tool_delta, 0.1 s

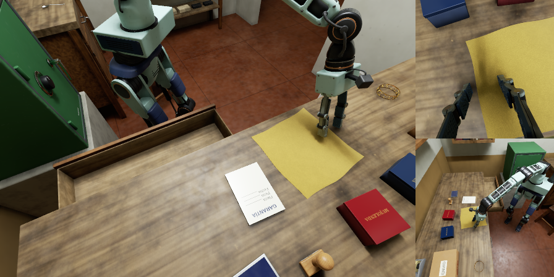R 366 502 385, 19 92 -35, -86 -2 -52, 57. Camera 1418, -3 82 57, 100 4 0

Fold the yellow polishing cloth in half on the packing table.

R500501500
